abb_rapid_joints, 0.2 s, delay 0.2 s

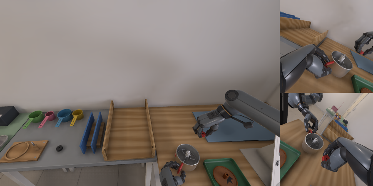R joints 46 65 -46 87 112 -75 -74, 563 -259 115, 1 0 -100, -12 99 0, 17, tips 17 28 123, 25 60 125, 6 63 125, -14 43 56. L joints 12 13 -80 94 -53 -72 161, 415 -137 44, 57 -65 -50, -75 -66 1, 18, tips 17 -30 123, 25 -64 124, 6 -64 124, -13 -40 67. Torso joints 720. Base. Camera 137 9 651, 81 8 -59, 10 -99 0
T_ROB_R: MoveAbsJ [46.3,64.6,-46.5,87.3,112.1,-75.3,-74.5], vmax, fine, tool0;
T_ROB_R: g_MoveTo 17.0;
T_ROB_R: Set_thumb [16.9,27.8,123.4];
T_ROB_R: Set_index [24.7,60.3,124.5];
T_ROB_R: Set_middle [5.6,62.5,124.8];
T_ROB_R: Set_ring [-13.6,43.3,55.9];
T_ROB_L: MoveAbsJ [12.0,13.4,-79.6,94.1,-53.3,-72.5,161.3], vmax, fine, tool0;
T_ROB_L: g_MoveTo 17.8;
T_ROB_L: Set_thumb [17.0,-29.7,123.2];
T_ROB_L: Set_index [25.0,-63.8,124.4];
T_ROB_L: Set_middle [5.6,-64.2,124.3];
T_ROB_L: Set_ring [-13.1,-40.2,67.1];
Set_torso [720.1];
Set_base [0.0,0.0,0.0];

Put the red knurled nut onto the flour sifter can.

T_ROB_R: MoveAbsJ [50.5,59.8,-49.4,88.6,112.3,-88.3,-88.7], vmax, fine, tool0;
T_ROB_R: g_MoveTo 2.2;
T_ROB_R: Set_thumb [20.1,55.3,113.2];
T_ROB_R: Set_index [23.8,47.3,119.2];
T_ROB_R: Set_middle [5.6,47.8,118.5];
T_ROB_R: Set_ring [-13.4,43.4,56.0];
T_ROB_L: MoveAbsJ [12.0,13.4,-79.6,94.3,-53.3,-72.6,161.2], vmax, fine, tool0;
T_ROB_L: g_MoveTo 18.2;
T_ROB_L: Set_thumb [17.3,-29.3,123.2];
T_ROB_L: Set_index [25.0,-64.0,124.4];
T_ROB_L: Set_middle [5.6,-64.3,124.3];
T_ROB_L: Set_ring [-13.1,-40.2,67.2];
